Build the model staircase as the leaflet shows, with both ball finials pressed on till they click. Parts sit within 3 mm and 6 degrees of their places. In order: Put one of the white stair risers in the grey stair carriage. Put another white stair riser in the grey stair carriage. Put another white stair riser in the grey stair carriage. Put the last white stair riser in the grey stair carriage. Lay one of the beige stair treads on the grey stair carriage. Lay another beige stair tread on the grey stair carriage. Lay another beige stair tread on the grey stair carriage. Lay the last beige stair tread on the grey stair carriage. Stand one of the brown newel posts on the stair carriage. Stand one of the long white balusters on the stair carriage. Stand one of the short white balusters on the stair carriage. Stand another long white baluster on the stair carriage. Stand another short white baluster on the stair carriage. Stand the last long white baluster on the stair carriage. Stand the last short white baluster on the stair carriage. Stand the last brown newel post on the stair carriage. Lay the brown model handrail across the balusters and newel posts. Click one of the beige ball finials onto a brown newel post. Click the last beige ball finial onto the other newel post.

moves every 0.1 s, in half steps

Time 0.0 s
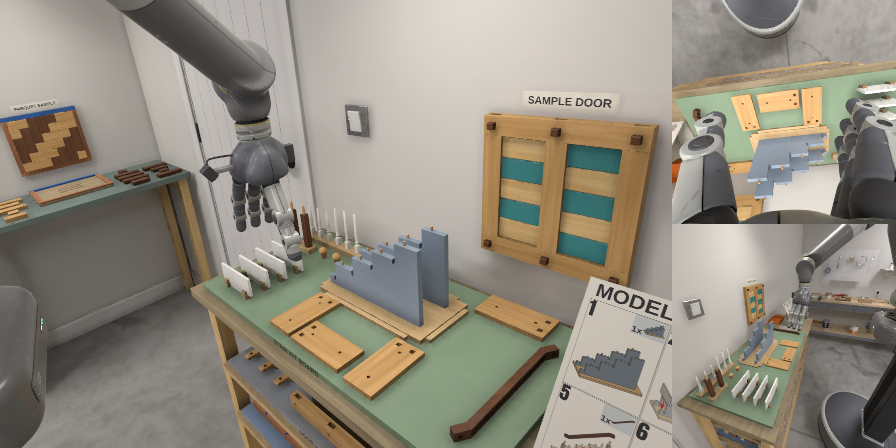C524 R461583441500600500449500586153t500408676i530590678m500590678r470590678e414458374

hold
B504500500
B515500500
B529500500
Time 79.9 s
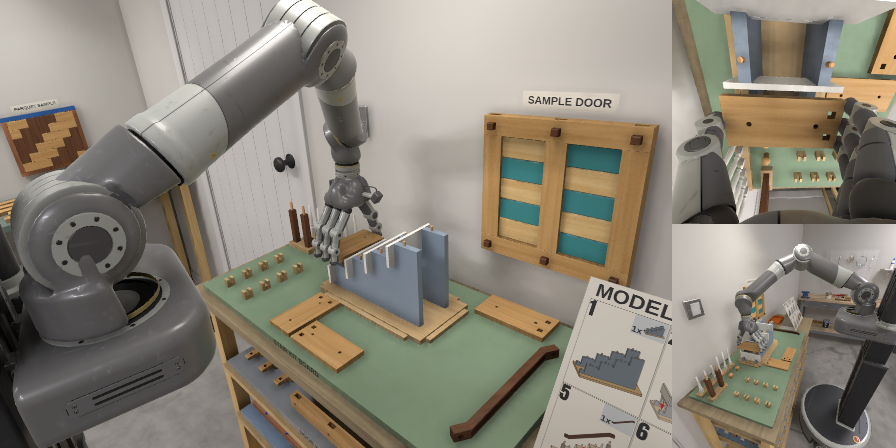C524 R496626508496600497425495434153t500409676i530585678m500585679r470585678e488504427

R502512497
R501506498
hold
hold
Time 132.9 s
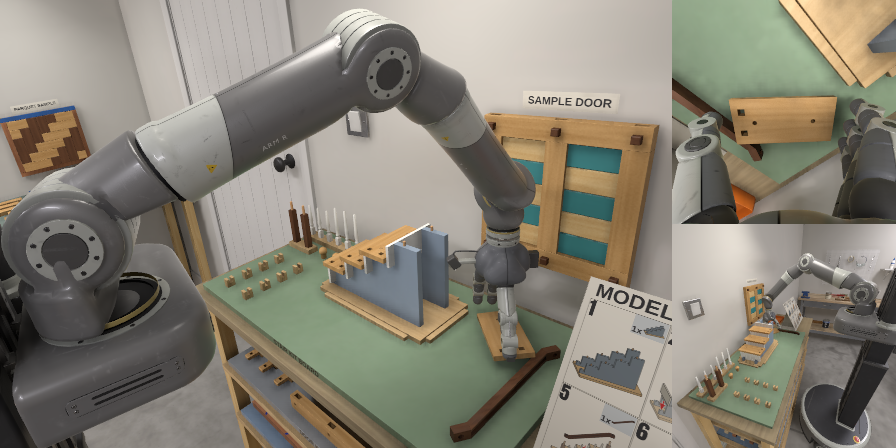C524 R567644440499600495514505599153t500404674i530594676m500594676r470594676e508510397

hold
R499500502
hold
R500500500
hold
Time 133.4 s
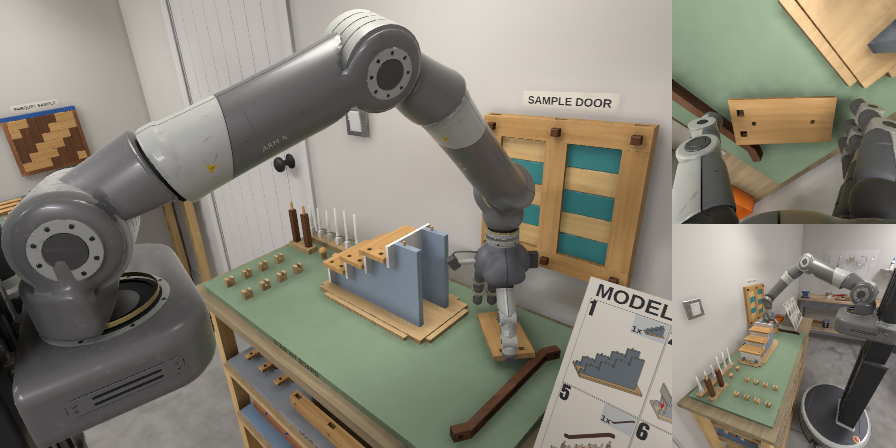C524 R567644440500600495514505599153t500404674i530594676m500594676r470594676e508510397

hold
R500504500
R498510499499500502500
R498514499
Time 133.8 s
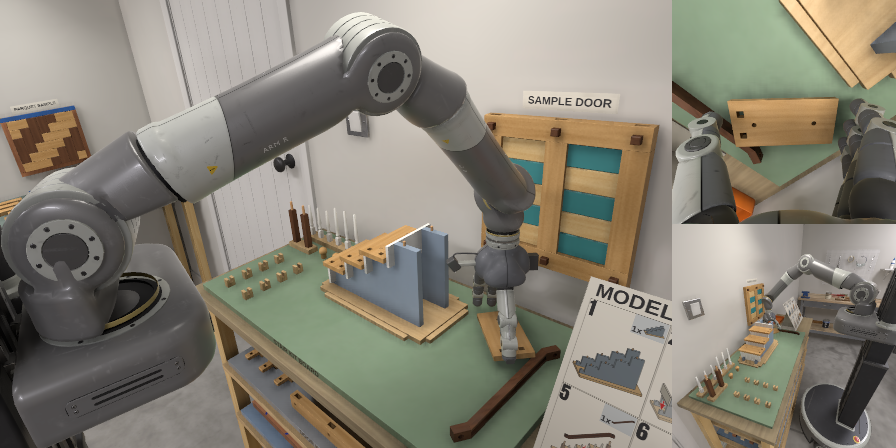C524 R567646440499600494514506599153t500404674i530594676m500594676r470594676e509511398

R500516500
R498518499
R498516499
R500510500
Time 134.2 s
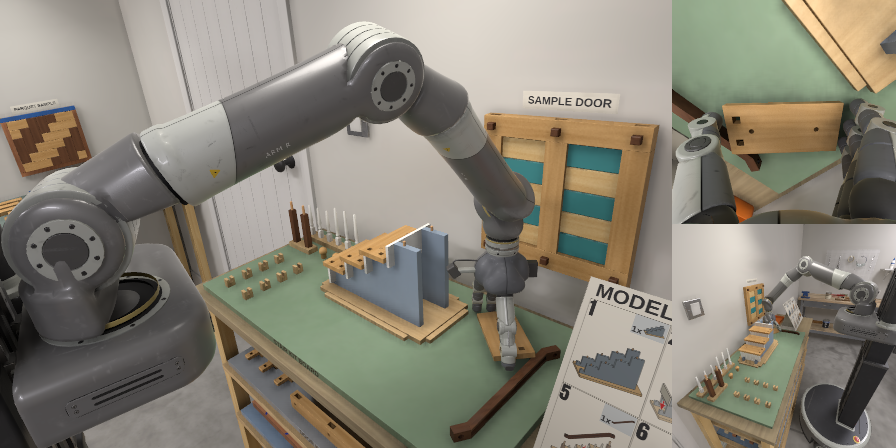C524 R567649440499600494514506599153t500404674i530594676m500594676r470594676e510514398

R500506500
R500504500
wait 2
Rt500503502i500497502m500497502r500496502
Rt500504502m500496502
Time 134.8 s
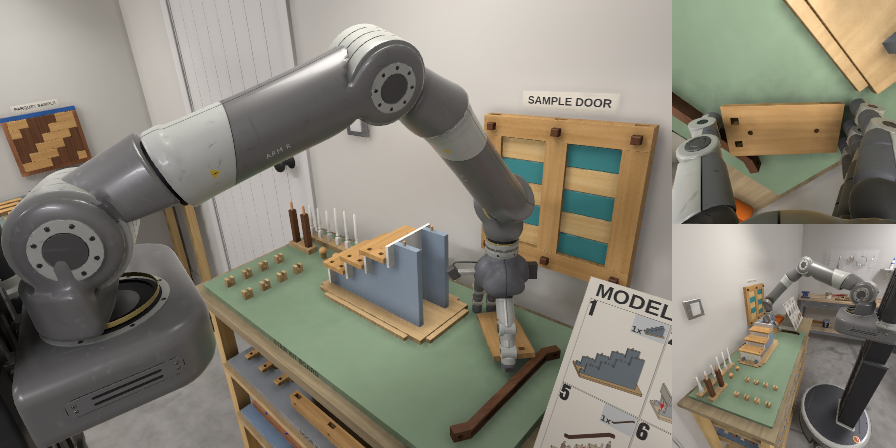C524 R567650440499600495514506599153t500404674i530594676m500594676r470594676e510515398

Rt500505502i500496502m500495502r500496502
Rt500504501i500495501m500495501r500496501
Ri500495501r500496501
Rt500498500i500494501m500494501r500493501
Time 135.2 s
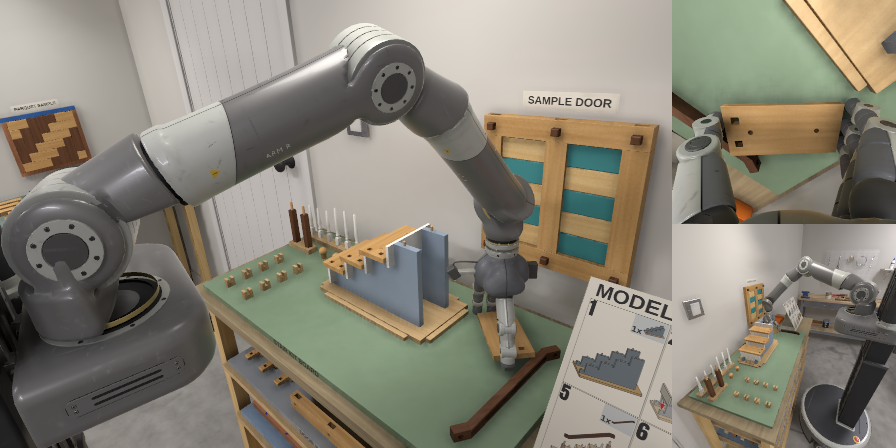C524 R567650440499600495514505599153t500408675i530589678m500589678r470590677e510514398

Rt500496499i500494501m500494501r500499501
Ri500494500m500494500
R500502497497500500500i500495500m500498500
Ri500495500m500501500
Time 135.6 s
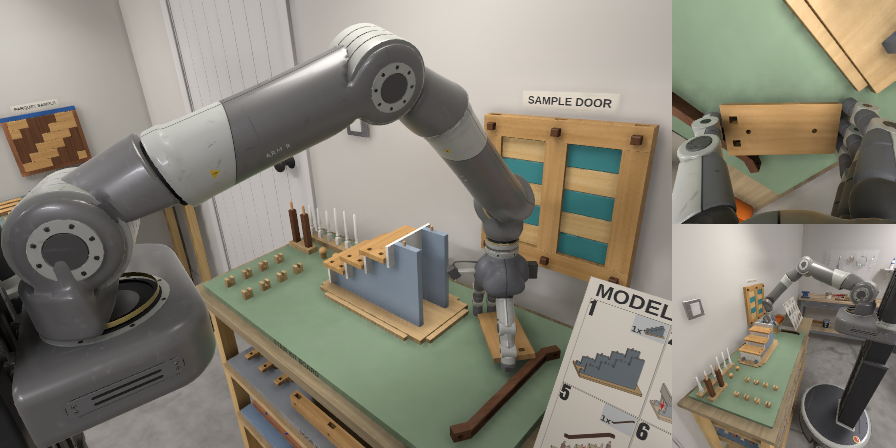C524 R567650440499600495514505599153t500404675i530584677m500585678r470590678e510514398

R500502500i500494501
Ri500493501
Rt500506503i500497501m500497501r500498501
Rt500512505i500495502m500493502r500495502
Rt500518507i500492503m500490503r500492503
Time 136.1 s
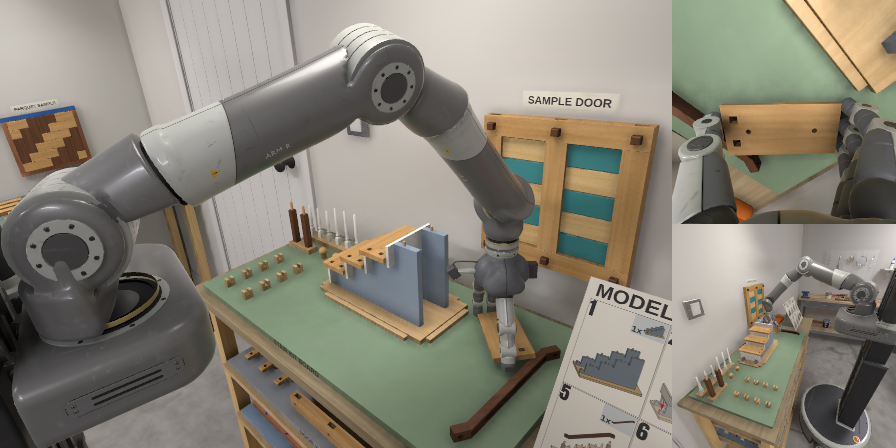C524 R567650440499600495514505599153t500406676i530582678m500585678r470589678e510514398

Rt500517506i500489503m500490503r500491503
Rm500490503
Ri500488503
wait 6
R498490499
R498474496
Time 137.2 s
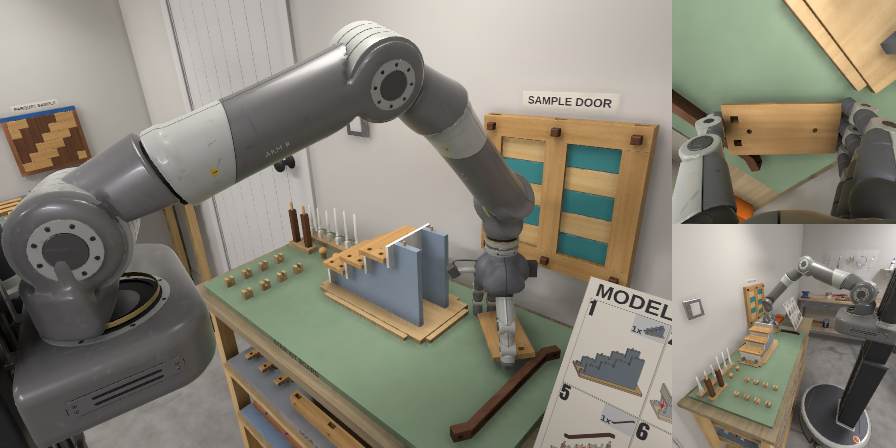C524 R567648440499600494514506599153t500408676i530582678m500584678r470588679e509514398

R502448494
R503428490
R508410486500502500500e485444474
R509402484502508501500
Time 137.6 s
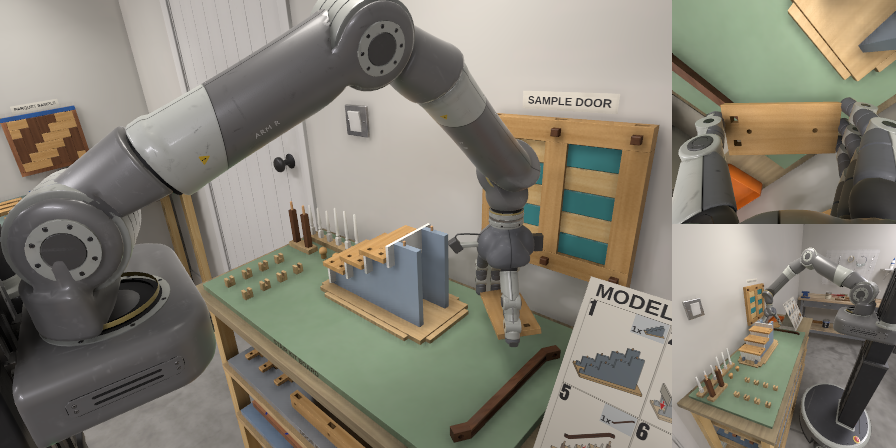C524 R568631437499600494515506599153t500408676i530582678m500584678r470588679e506503394

R509398484502518501500
R503398492504526501500
R488402506504528501500t500514505m500490502
R469408522504530501500
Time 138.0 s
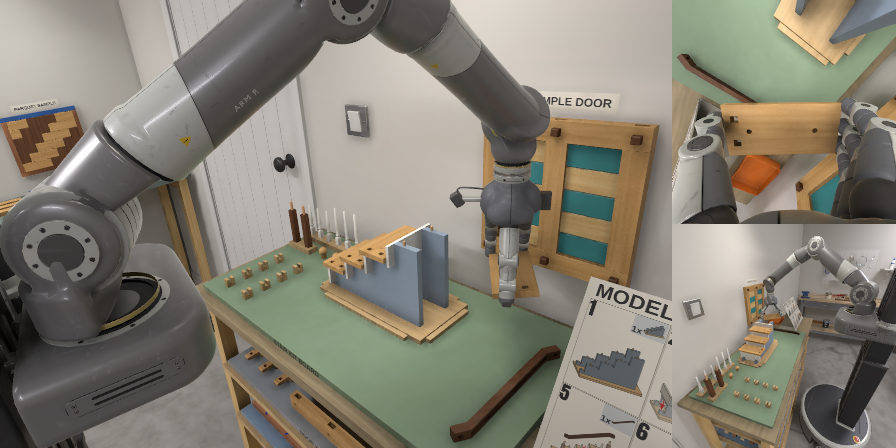C524 R567609437499600498534502594153t500408676i530582678m500584678r470587679e500489390

R453424540506530502500
R441438553506530502500
R433452560505530504500
R431462563505530504500
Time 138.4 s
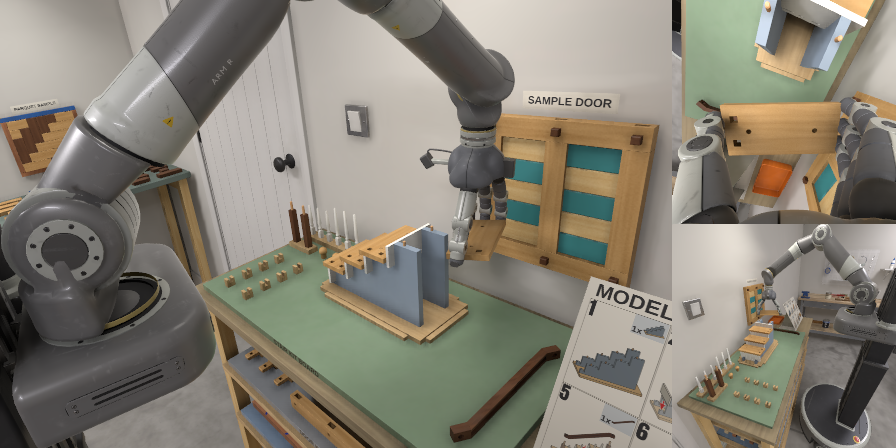C524 R553596449498600503556499583153t500407676i530581678m500583678r470587679e490478392

R428468564505530504500
R427470565505528504500
R428474564505528504500
R435482559505526504500
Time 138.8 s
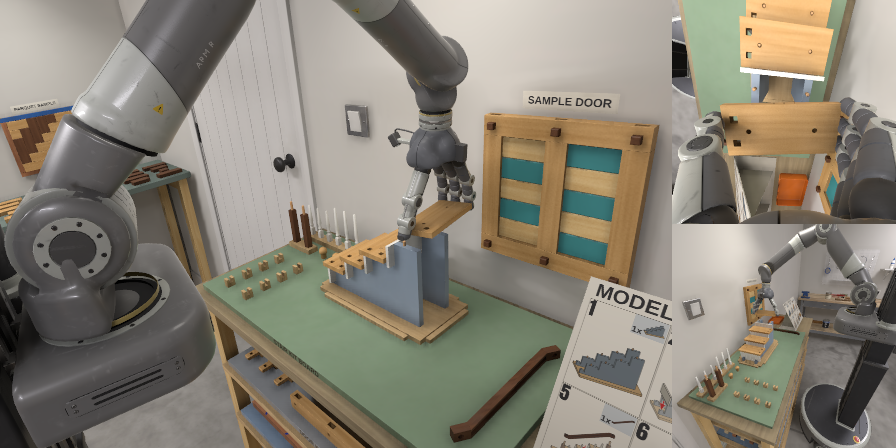C524 R537590463497600507573497568153t500407676i530581678m500583678r470587679e481472397

R452504544503520502500
R470526527503514502500
R485536514503508502500
R498532503
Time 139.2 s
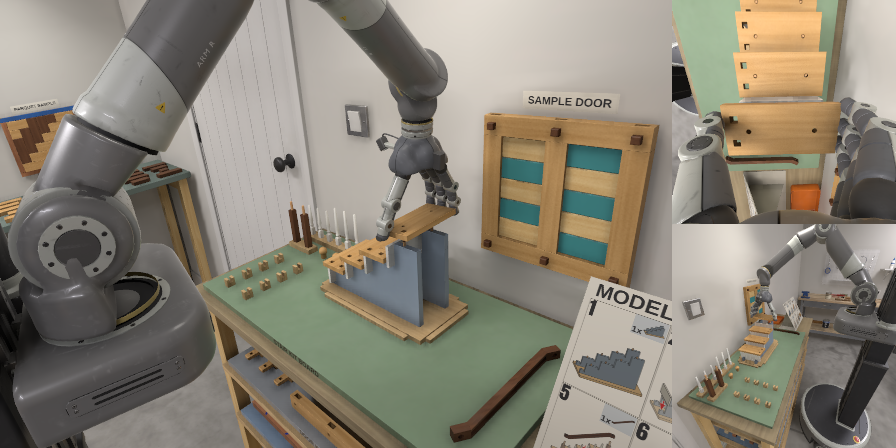C524 R531595469496599509579497561153t500407676i530581678m500583678r470587679e479472400

R500520500
R500510500500500500500
R498504499
hold
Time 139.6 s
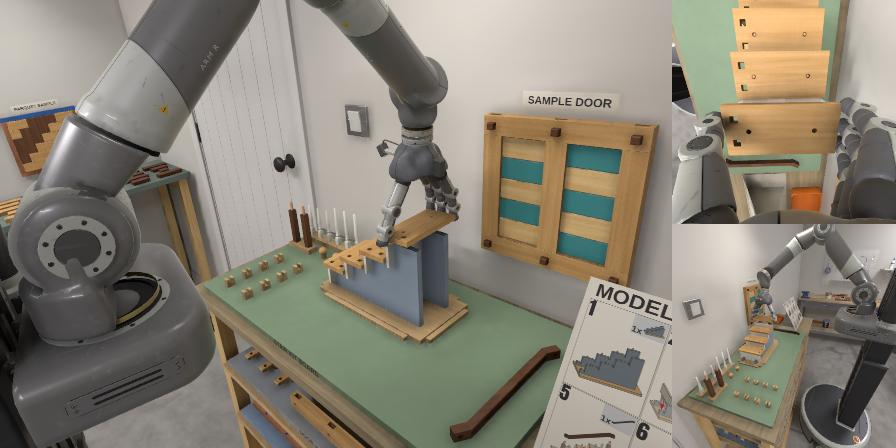C524 R531598469496599509579497561153t500407676i530581678m500583678r470587679e480473401

R501500498
hold
hold
hold
R500500500502500501500
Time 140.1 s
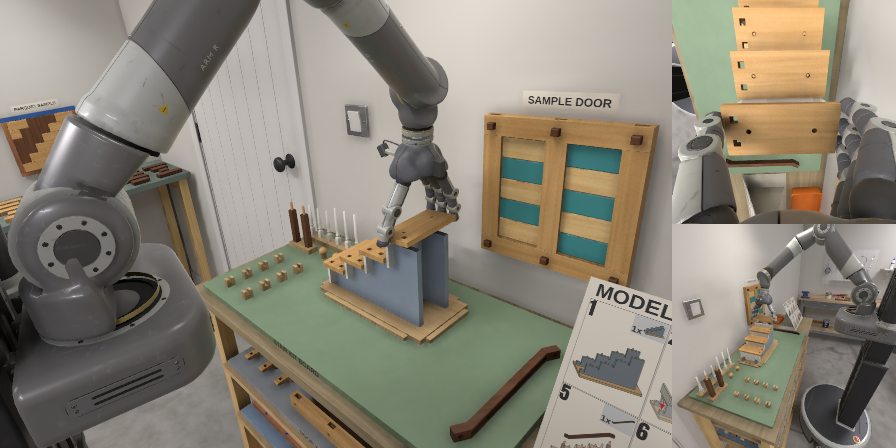C524 R531598469496599510579497561153t500407676i530581678m500583678r470587679e480473401

R500504500504500505500
R500508500505500506500
R500510500504498505500
R500510500502498504500
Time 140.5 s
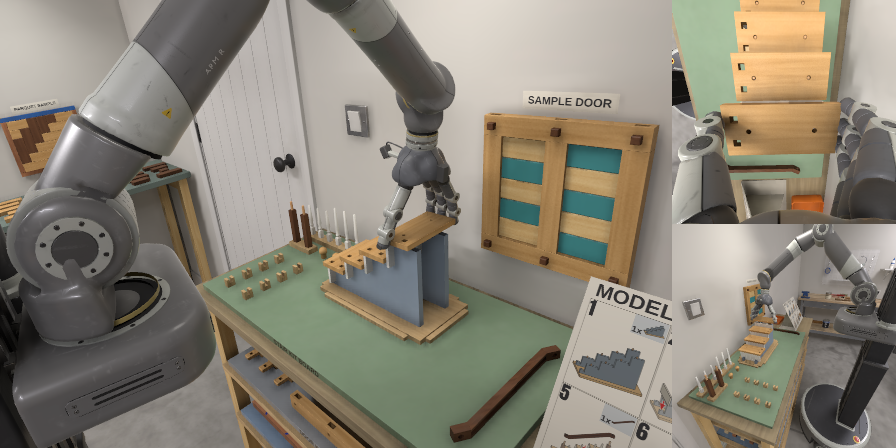C524 R531600469492599512579499562153t500407676i530581678m500583678r470587679e483475400

R500508500r500495502
R500508500
R500508500
R500508500
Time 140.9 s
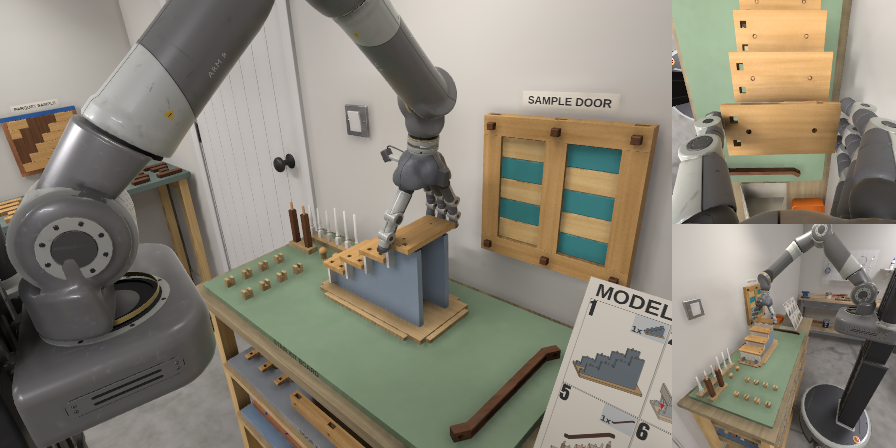C524 R531602469492599513579499561153t500407676i530581678m500583678r470587679e484476400

R500510500e508506496
R500508500
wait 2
Rt500511504i500492502m500493502r500496501
R500500500t500503502i500497501m500498501r500499501
Rt500499500i500501500m500501500r500501500
R498498499t500498499i500502500m500502500r500502499
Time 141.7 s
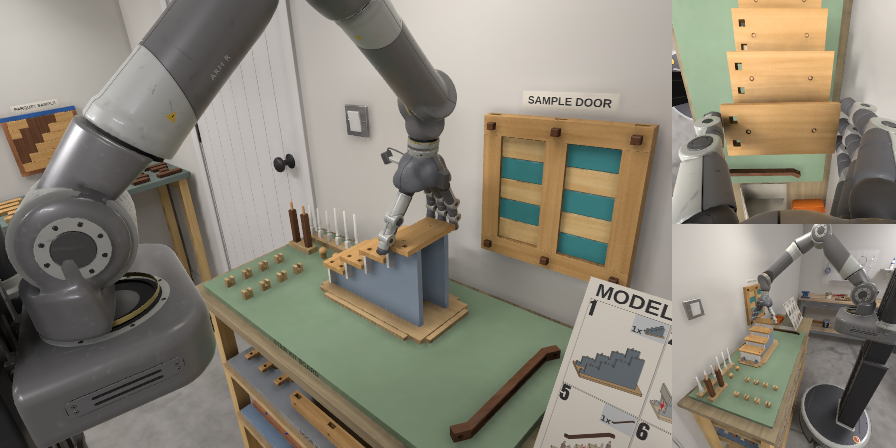C524 R531603469491599512579499561153t500405675i530582678m500584678r470588679e485477400

R500488500t500498498i500504500m500503500r500503498
R500474500t500496497i500504500m500504500r500504497
R500462500t500495497i500512497m500510497r500507497
R498460499t500497499
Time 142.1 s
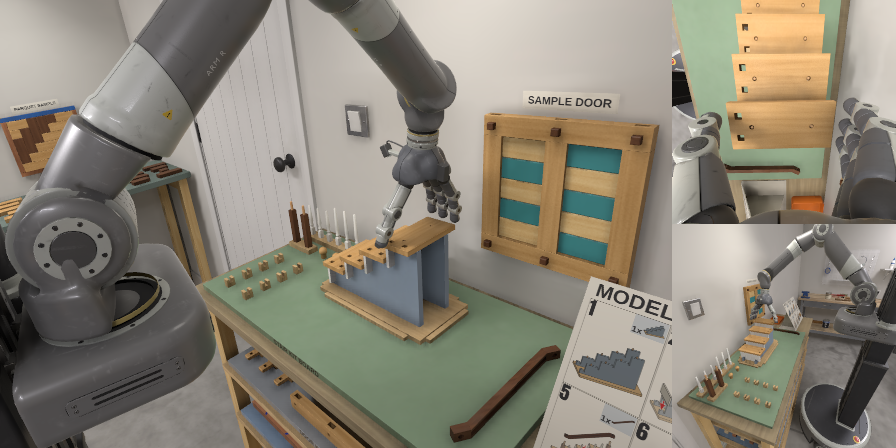C524 R531598469492599513579499562153t500402673i530589678m500590678r470592676e483474398

R500468500
R500480500r500501499
R503488500t500501500i500501499
R501492498
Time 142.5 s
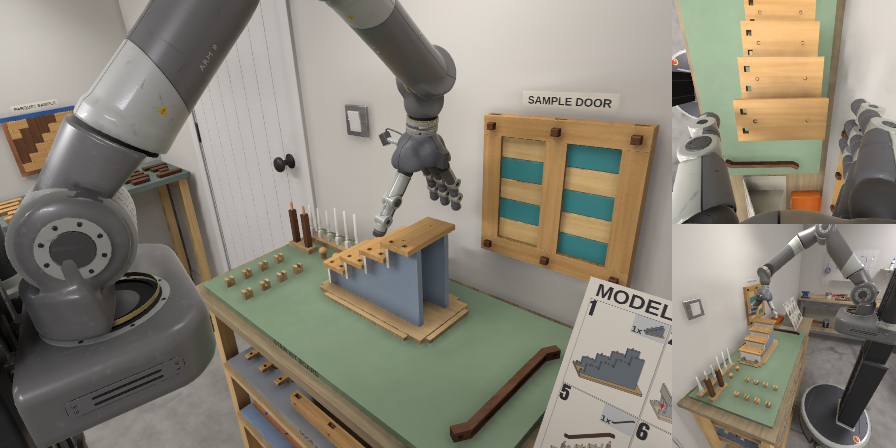C524 R531593469492599513579499561153t500401673i530596675m500596675r470596675e481472397

hold
R500498500r500501500
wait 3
Ri500502499r500501499
Rt500502501i500509496m500499500r500509496
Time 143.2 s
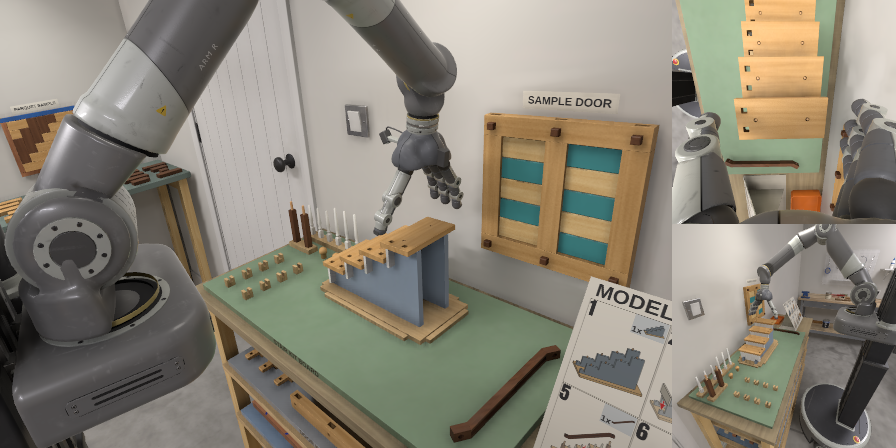C524 R531592469492599513579499561153t500401672i530596675m500596675r470597675e481472397

Rt500504502i500518491m500497501r500519489
Rt500505503i500522486m500496502
Rt500505503m500496503r500518487
Rt500503502i500512490m500497502
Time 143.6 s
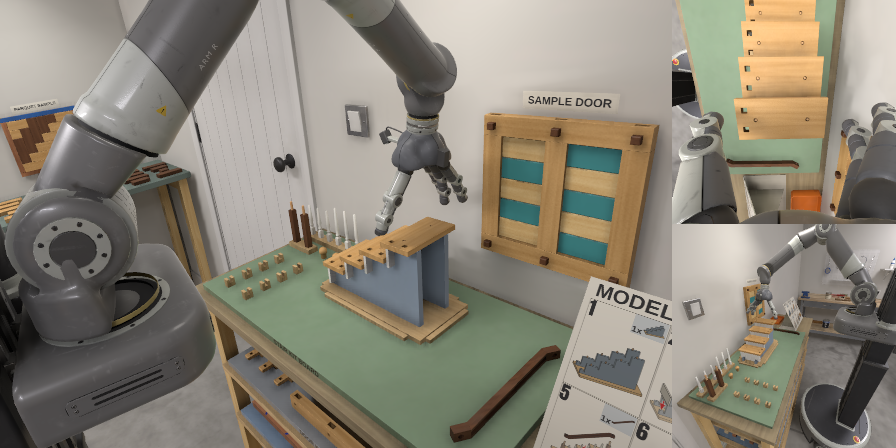C524 R531592469492599513579499561153t500405675i530618662m500592677r470616664e481472397

Rr500508493
Ri500504497r500504497
hold
R500492500t500509500m500492500
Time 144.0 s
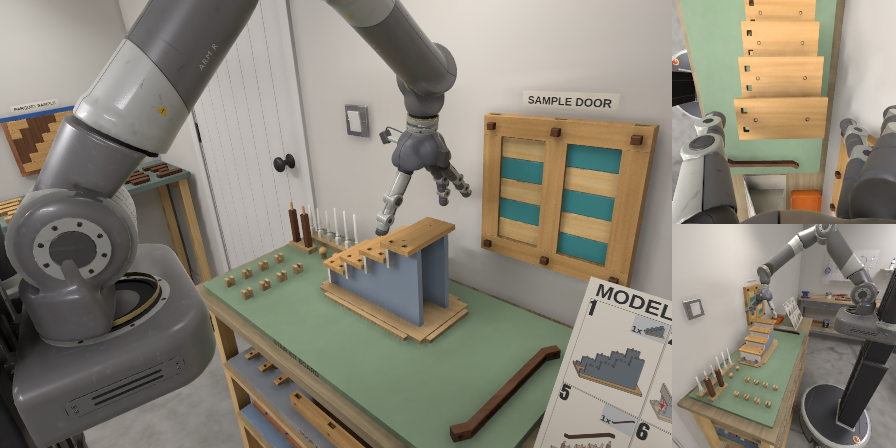C524 R531592469492599513579499561153t500407676i530625657m500590678r470625656e481472397

R500480500t500512500m500488500
R498474503501498498500t500511500m500489500
R491476508501494498500t500509499m500489499
R485482517501490498500t500508499m500489499
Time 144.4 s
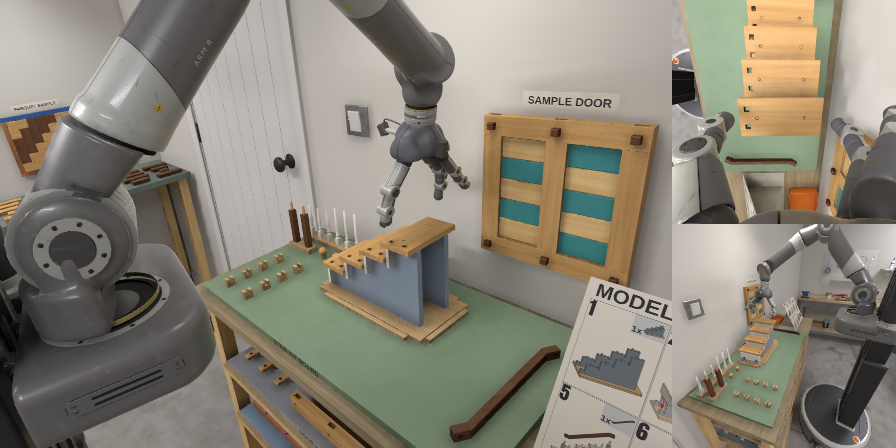C524 R530587470492599513577498563133t500420676i530625657m500576678r470625657e479470397

R481490526503484500500t500507500m500489500
R476498532504478498500t500506500m500488500
R469506539505472496500t500507500m500487501
R464510546506466495500t500508499m500488500
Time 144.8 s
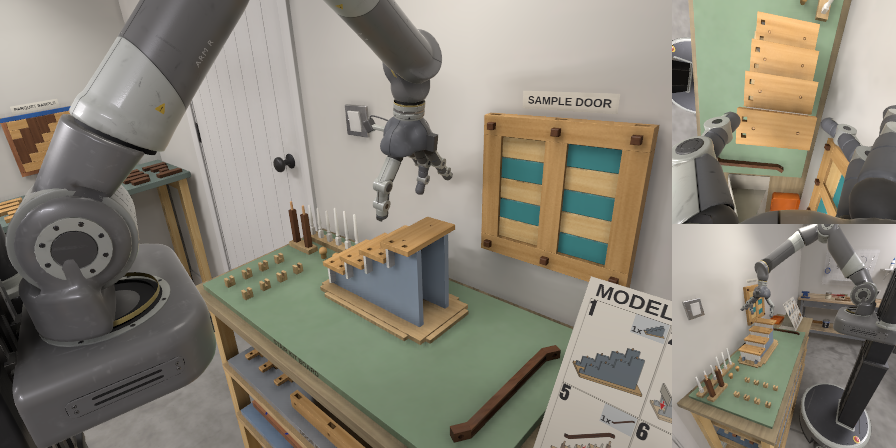C524 R525586477492599515566494575110t500428676i530625657m500561678r470625657e478470398

R460512550508464493500t500508499m500488500
R459512552506462492500t500508500m500489500
R459512552506460492500t500509500m500488500
R459512552509460492500t500510500m500488500
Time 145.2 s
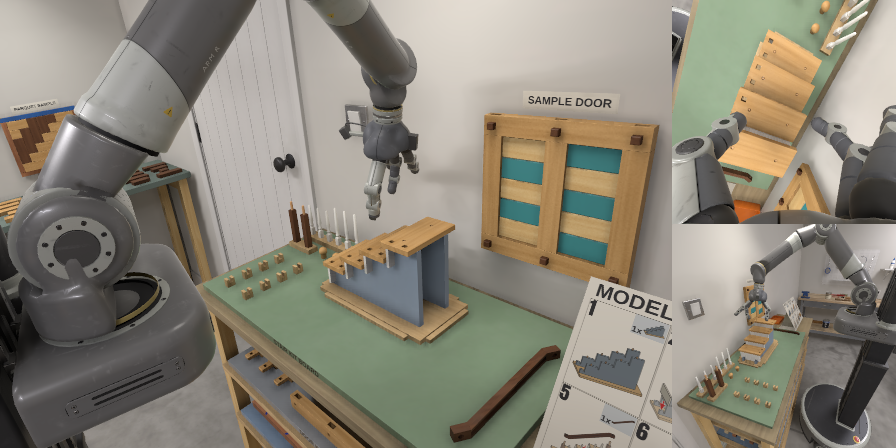C524 R516589489493598517540488591087t500437676i530625657m500547678r470625657e479473402

R459512552509462492500t500510500m500488500
R459512552509462492500t500510500m500488500
R459512552506460492500t500509500m500488500
R461514553507460490500t500511500m500488500
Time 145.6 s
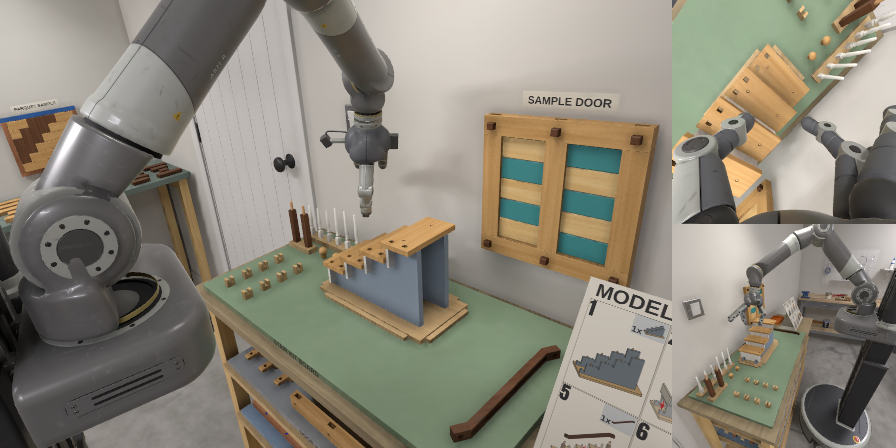C524 R507592501493598520509481598062t500448676i530625657m500533678r470625657e479476407

R459512552509462492500t500512500m500495500
R460512550507462490500t500512500m500496500
R459512552507462490500t500512500
R459514552507462490500t500512500
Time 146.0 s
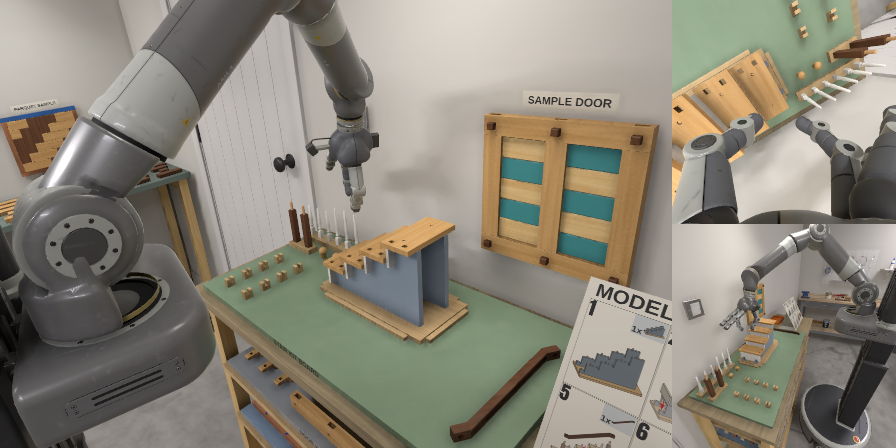C524 R498595512493597523478476595042t500461676i530625657m500526678r470625657e479480413

R461512553508462489500t500508500
R459512552508462489500t500503499i500499501m500493498r500499501
R459512552508462489500t500503500i500501500m500499500r500499500
R459512552507462488500t500504499i500500501m500496499
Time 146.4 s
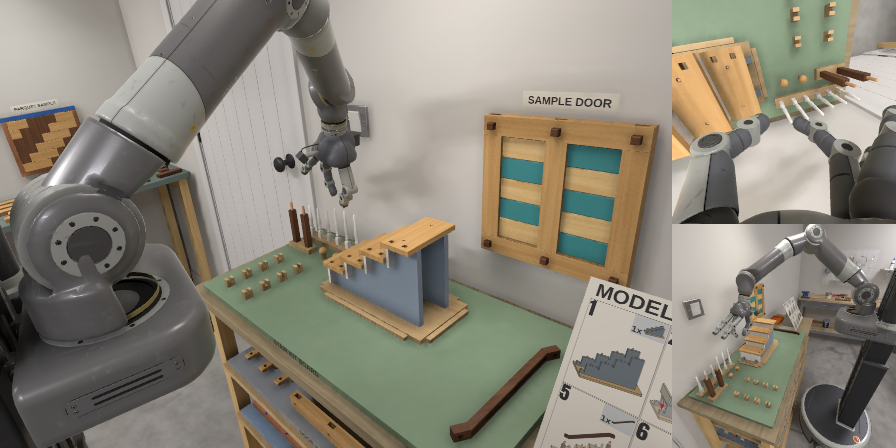C524 R489598524494596527449474582031t500468676i530625657m500522677r470624658e479484420

R459512552507462488500t500509498i500495504m500490497r500497502
R458512554507460488500t500501500i500499500m500501500r500503497
R459512552507462488500t500501500i500502498m500505501r500505496
R460512550507464488500t500499501r500509492
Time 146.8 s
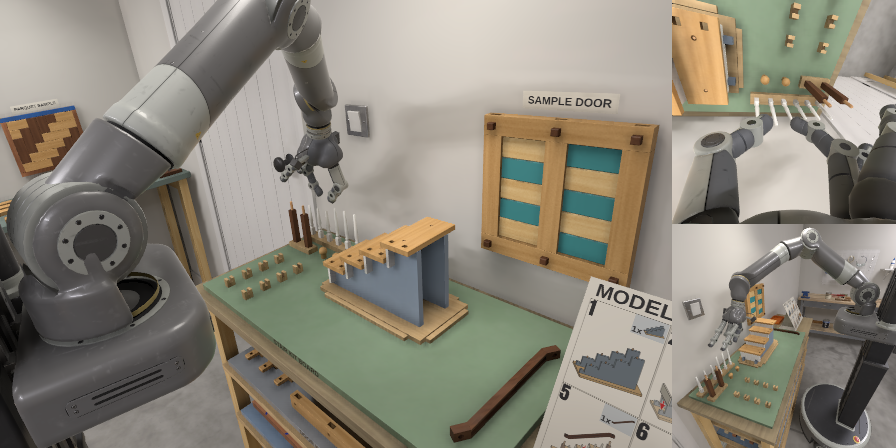C524 R480601536495596529424477561025t500473675i530623658m500521677r470619662e476490428

R459512552507462488500r500505496
R459512552507462488500r500504497
R462512552508464486500
R463512550508466486500r500501499
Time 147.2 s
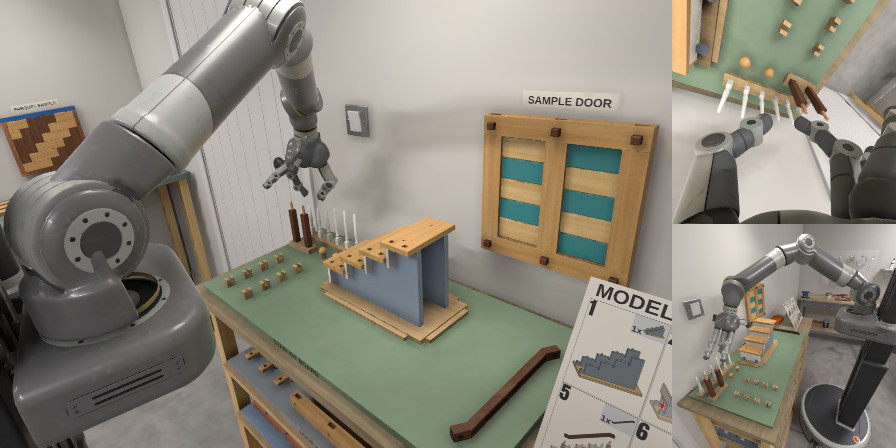C524 R471604548495595532408483536029t500472676i530625657m500524678r470624657e473497436

R464512546505468489500e489534529
R468512541504474491500e491534526
R474514535506480492500e488528523
R479516525504486495500
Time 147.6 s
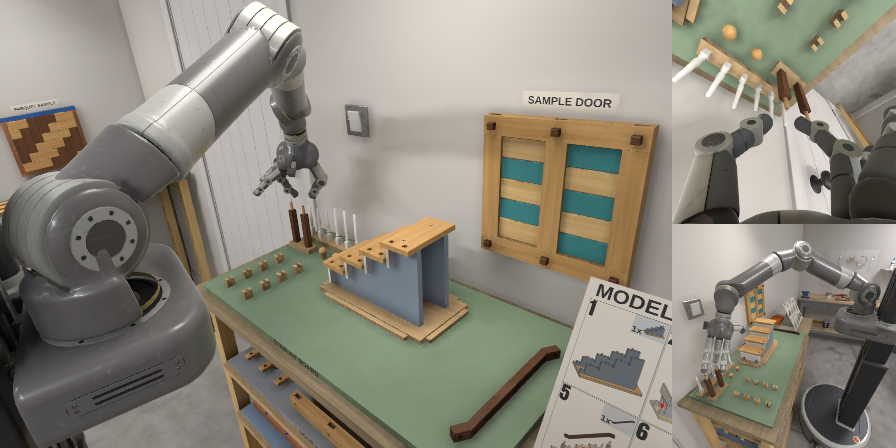C524 R463607558495594534402490515029t500472676i530625656m500524678r470624658e470505442

R490520510502494497500
R499520502501498498500
R501514498
R502508501
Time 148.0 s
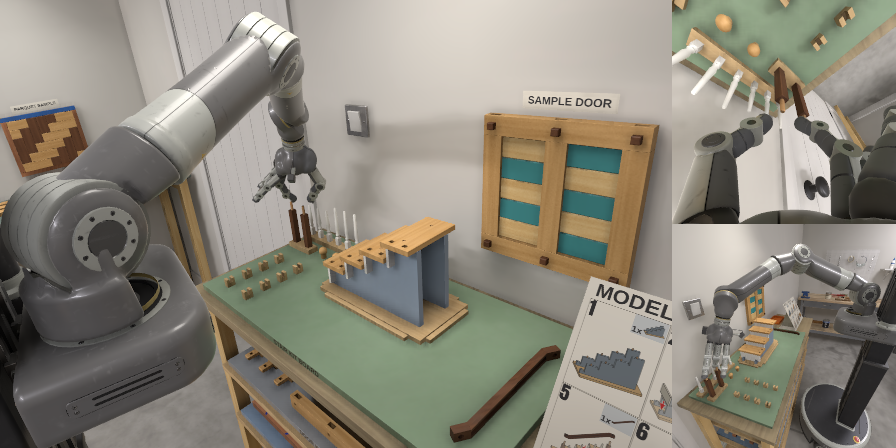C524 R462611559496594535401491511029t500472676i530625656m500524678r470623658e469507444

R500506500
hold
R501502498
hold
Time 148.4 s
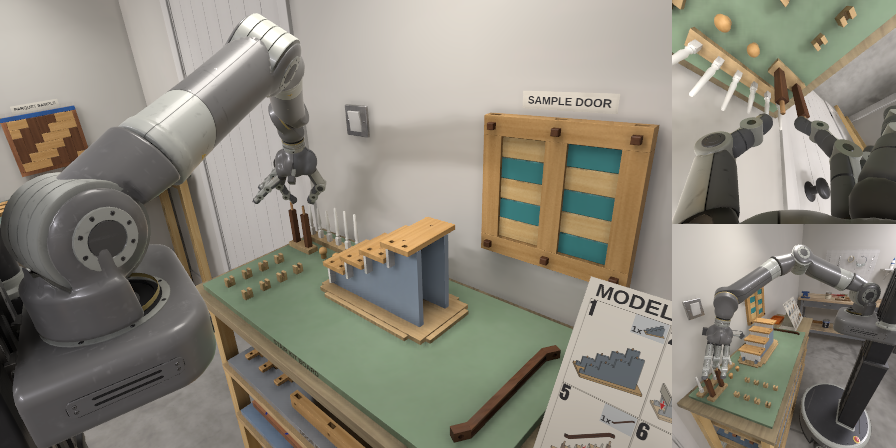C524 R462612559496594535401491512029t500472676i530625656m500524678r470623658e470508444

hold
hold
R498512499t500504500m500497500
R498524499t500505500m500496500
R498528499m500496500
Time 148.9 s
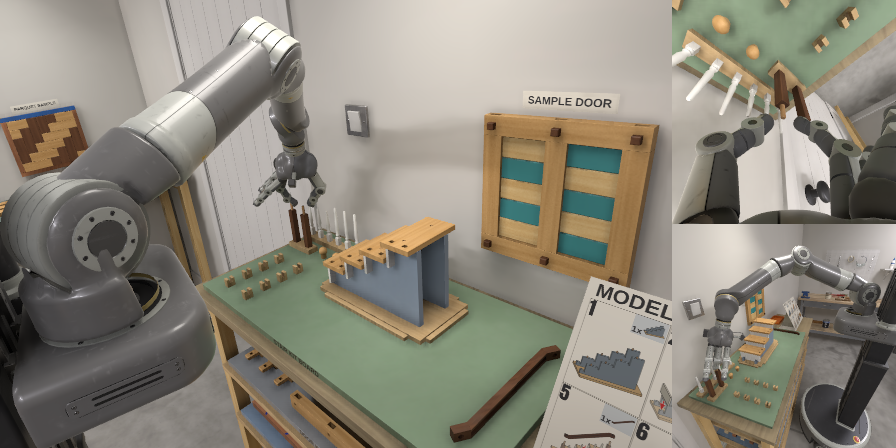C524 R462615559496594535401491512025t500475676i530625656m500522678r470623658e470509445

R500524500502498501500t500505500m500496500
R500518500t500505500m500496500
R501512498m500496500
R500506500t500505500m500496500
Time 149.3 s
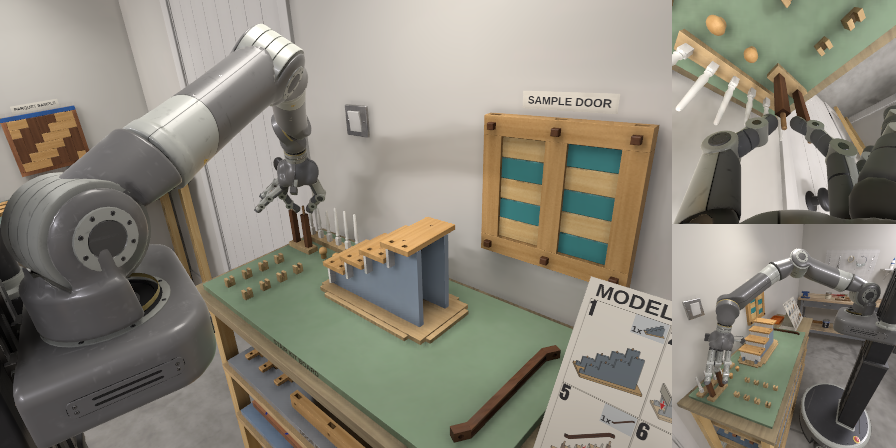C524 R462619559495593535401490511015t500480676i530625656m500518678r470623658e470512446

R500502500t500504500m500496500
Rt500504500m500496500
Rt500504500m500496500
Rt500504500m500496500
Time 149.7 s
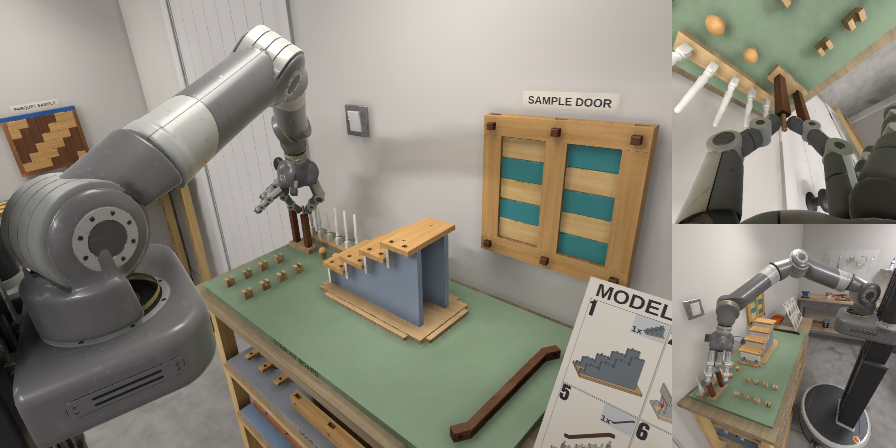C524 R462619559495593535401491511006t500484676i530625656m500514678r470623658e470512446

Rt500501500m500499500
Rt500504498i500498502m500493497r500499500
Rt500508496i500494505m500487494r500496503
Rt500510495i500493506m500483492r500493506
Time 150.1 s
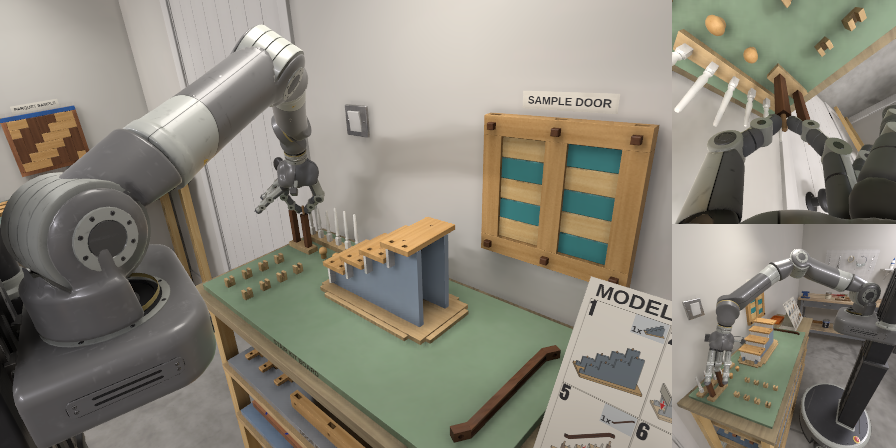C524 R462619559495593535401491511004t500486675i530623658m500512678r470619662e470512446

Ri500492506r500493505
Rt500510496i500492506r500494504
R500488500i500492506r500495503
R500476497i500492505r500492505
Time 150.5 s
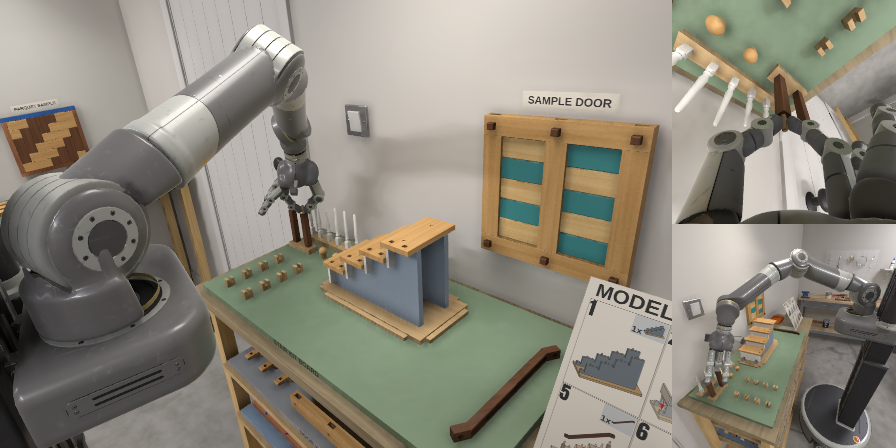C524 R462618559495593535401491511003t500486675i530613666m500512677r470610668e470512445

R503468490i500492505r500492505
R508466476500502500500i500492505r500492505
R516466452i500492505
R524468426i500492505r500497502
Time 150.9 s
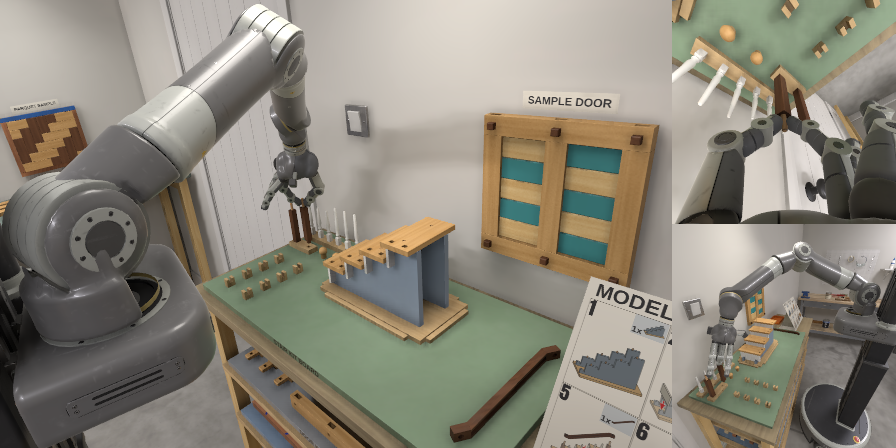C524 R464611554495593536401491512003t500486675i530604672m500512677r470602674e472503440

R533464408500502500500i500492504r500498501
R535462399
R534462393497502500500
R534462393497502500500
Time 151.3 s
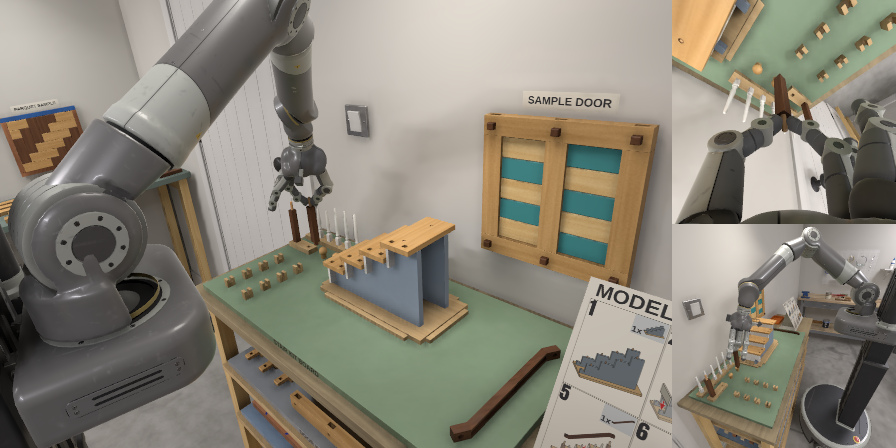C524 R471603532497593536401491513003t500486675i530596676m500512677r470600675e478486423

R535462394499502502500
R537462396499502502500
R532464402497502500500
R528470414497502500500
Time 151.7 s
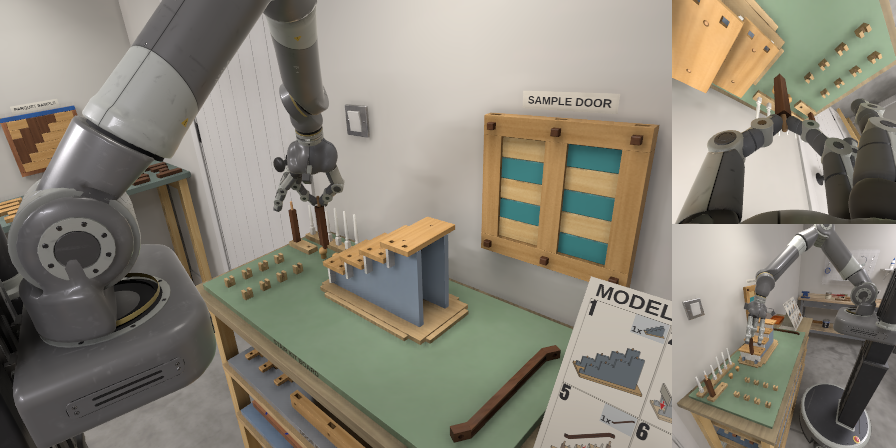C524 R479594509497593536402491515003t500486675i530596676m500512677r470600675e479473403

R520482435499502502500
R515496456
R510512480
R504522495
